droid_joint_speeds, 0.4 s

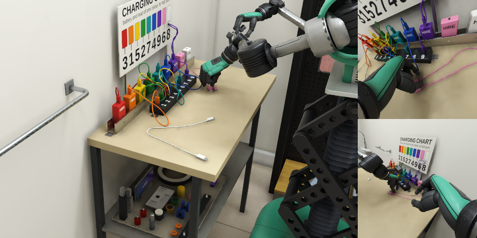R joints 8 29 21 95 90 -82 -36, 462 -303 163, 7 62 -78, 79 45 42, 7, tips 15 31 124, 15 63 126, 6 44 74, -10 40 66, -21 39 60. L joints 62 2 -89 71 21 -83 116, 518 -86 21, 12 -18 -98, -83 -56 0, 7, tips 15 -31 124, 15 -63 126, 6 -44 74, -10 -40 66, -22 -39 59. Torso joints 309. Base. Camera 28 1398 744, 33 -80 -50, -92 -40 4

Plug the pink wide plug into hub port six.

[0.01, 0.00, 0.00, -0.01, 0.00, 0.00, 0.00, 0.93, 0.000, 0.000, 0.000, 0.000, 0.000, 0.000, 0.000, 0.000, 0.000, 0.000, 0.000, 0.000, 0.000, 0.000, 0.000, -0.03, -0.02, -0.01, -0.07, -0.02, 0.05, 0.00, 0.93, 0.000, 0.000, 0.000, -0.001, 0.004, -0.001, 0.000, 0.000, 0.000, 0.000, 0.000, 0.000, 0.000, 0.000, 0.000, 0.000, 0.000, 0.000, 0.000]
